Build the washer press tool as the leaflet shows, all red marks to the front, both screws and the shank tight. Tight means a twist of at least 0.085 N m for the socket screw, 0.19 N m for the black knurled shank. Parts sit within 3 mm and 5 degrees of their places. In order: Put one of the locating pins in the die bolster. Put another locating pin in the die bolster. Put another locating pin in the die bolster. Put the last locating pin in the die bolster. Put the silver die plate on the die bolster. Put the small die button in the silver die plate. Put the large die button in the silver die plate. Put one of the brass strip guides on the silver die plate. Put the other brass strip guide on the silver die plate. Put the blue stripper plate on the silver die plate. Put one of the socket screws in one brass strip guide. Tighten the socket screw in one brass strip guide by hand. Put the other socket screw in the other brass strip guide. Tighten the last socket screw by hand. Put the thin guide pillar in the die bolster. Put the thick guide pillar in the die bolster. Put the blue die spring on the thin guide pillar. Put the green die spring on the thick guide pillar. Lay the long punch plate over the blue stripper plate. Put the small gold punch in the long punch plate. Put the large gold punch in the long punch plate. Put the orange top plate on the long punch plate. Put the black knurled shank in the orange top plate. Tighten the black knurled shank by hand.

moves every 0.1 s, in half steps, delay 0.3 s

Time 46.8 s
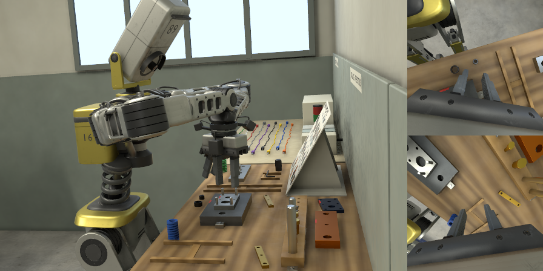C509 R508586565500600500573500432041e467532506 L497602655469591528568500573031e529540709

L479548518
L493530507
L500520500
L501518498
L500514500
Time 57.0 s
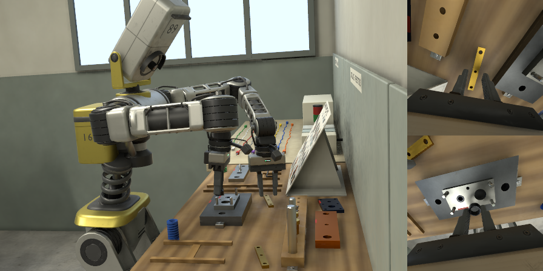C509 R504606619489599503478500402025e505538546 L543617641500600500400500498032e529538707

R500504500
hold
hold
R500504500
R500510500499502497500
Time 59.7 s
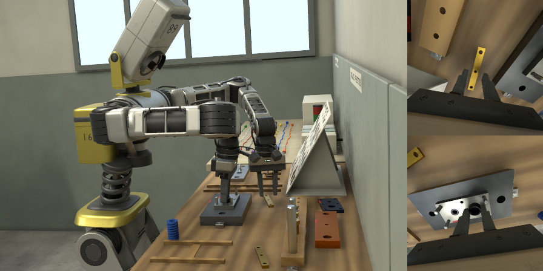C509 R507611615487599503478500402025e504541543 L543617641500600500400500498032e529538707

hold
R500502500500502500500
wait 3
R500500500500500500510
R500500500500500500509
hold
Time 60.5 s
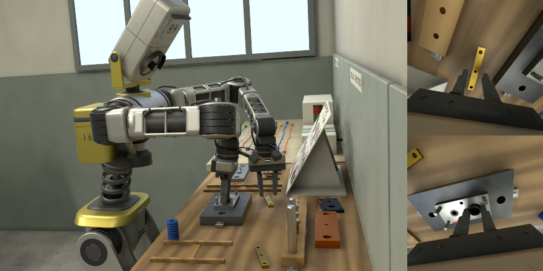C509 R507612614487599503477500403025e504541543 L543617641500600500400500498032e529538707

hold
R500496500 L500506500
R500488500 L501516498
R500478500 L499522497500502500500
R500468500 L498520499
R500466500 L500514500
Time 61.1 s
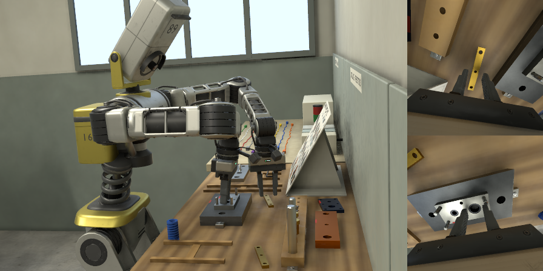C509 R507611614487599503477500403034e504541543 L543618641500600500400500498032e529538707

R500476500 L500508500
R500486500 L500504500
hold
hold
L500500500501500498468
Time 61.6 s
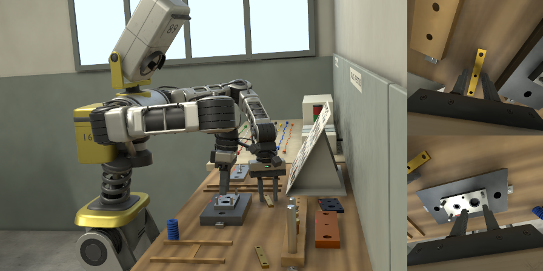C509 R507604614487599503477500403034e504538543 L543622640500600500400500499032e530540706

hold
L500500500
hold
hold
hold
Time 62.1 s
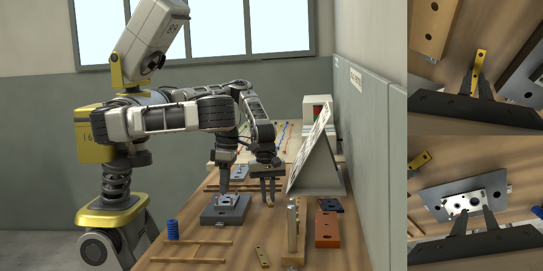C509 R507604614487599503477500403034e504537543 L543622640501600500400501499015e530540706

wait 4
R505498482500508500500
R508494458499520497500 L500496500
R515494429499534497500 L500478500
R521496407498544496500 L497456498
R524500392498550496500e434492413 L483438487500504500500
R524504387496552495500e428494416 L462432471501508503500
R524512385496554495500e426502427 L433434448502516501500
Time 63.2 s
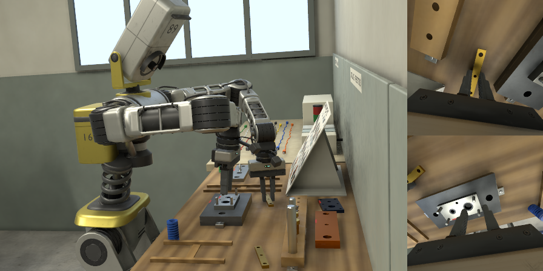C509 R509603606489599504464500407034e499536534 L543620640500600500400500499016e530539706

R525520383496554495497e425508436 L413444433500522500500
R526526384495554497500e428510445 L405466430500522500500
R526528384495556497500e437512458 L412486437500520500500e511484424
R525530383494556498500 L436502452499516502500e507494436
R524532385494554498500 L458510469499510502500e504498457
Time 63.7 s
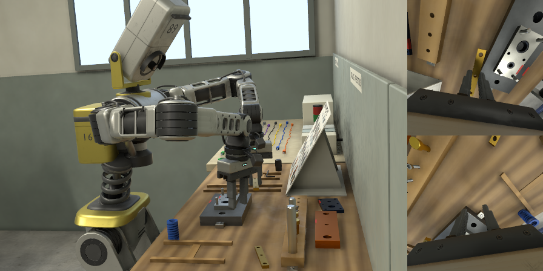C509 R516605576496600506424500435034e480536513 L530604630501600500400500510015e531531700

R522532395494548498500 L479512484e502506478
R519528407494542498500 L494508494
R513522430496532500500
R510520454497522498500 L502502501
R506512480498510499500
